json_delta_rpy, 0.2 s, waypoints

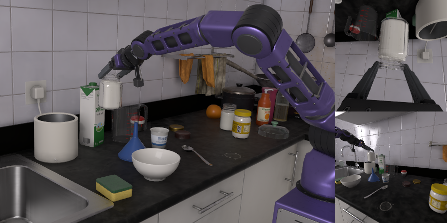R 715 154 285, 84 -23 -49, 27 96 1, 61. Camera -241 1008 473, 62 -75 -23, -76 -65 7

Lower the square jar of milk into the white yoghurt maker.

{"arm": {"position": {"x": 13.9, "y": 40.2, "z": 1.8}, "rotation": {"roll": -0.2, "pitch": 0.1, "yaw": 1.2}, "grip": 0.63}}
